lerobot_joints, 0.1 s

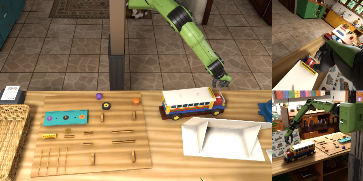R joints -52 106 79 26 96, 434 -512 209, -4 10 -99, 96 29 -1, 21, tips 15 30 124, 23 65 125, 6 65 125, -10 40 66. Torso joints 878. Base. Camera -112 -1476 1172, 7 69 -72, 100 -6 4
{"j1.pos": -51.8, "j2.pos": 105.5, "j3.pos": 79.2, "j4.pos": 25.9, "j5.pos": 95.9, "grip.pos": 21, "thumb_x.pos": 15.2, "thumb_y.pos": 29.6, "thumb_z.pos": 123.7, "index_x.pos": 23.3, "index_y.pos": 64.9, "index_z.pos": 125.1, "middle_x.pos": 6.1, "middle_y.pos": 65.3, "middle_z.pos": 125.4, "ring_x.pos": -9.8, "ring_y.pos": 40.0, "ring_z.pos": 66.3, "t1.pos": 877.7, "forward.pos": 0.0, "left.pos": 0.0, "turn_left.pos": 0.0}

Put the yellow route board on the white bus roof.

{"j1.pos": -51.8, "j2.pos": 104.1, "j3.pos": 77.2, "j4.pos": 31.9, "j5.pos": 99.3, "grip.pos": 22, "thumb_x.pos": 15.3, "thumb_y.pos": 28.5, "thumb_z.pos": 123.9, "index_x.pos": 23.4, "index_y.pos": 65.5, "index_z.pos": 125.1, "middle_x.pos": 6.1, "middle_y.pos": 65.6, "middle_z.pos": 125.4, "ring_x.pos": -9.8, "ring_y.pos": 39.9, "ring_z.pos": 66.5, "t1.pos": 877.6, "forward.pos": 0.0, "left.pos": 0.0, "turn_left.pos": 0.0}
